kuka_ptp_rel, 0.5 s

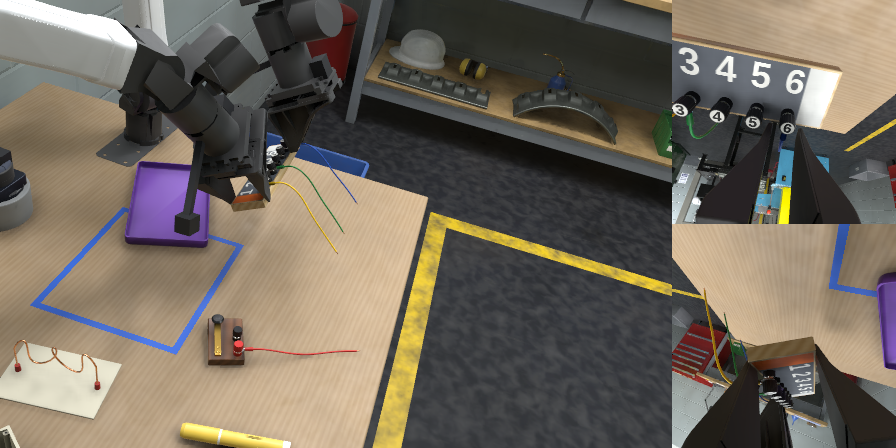R joints 54 17 94 29 86 -49, 358 82 120, 31 57 -76, -88 -12 -45, 49. L joints 17 -9 111 48 100 20, 366 222 140, 52 2 -86, -9 100 -3, 22. Camera 615 -600 654, -15 78 -60, 93 32 18

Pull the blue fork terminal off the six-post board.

R: GRIP(39.3)
L: PTP_REL {A1 -0.25, A2 0.20, A3 0.43, A4 -0.69, A5 -0.41, A6 0.00}
L: GRIP(0.0)
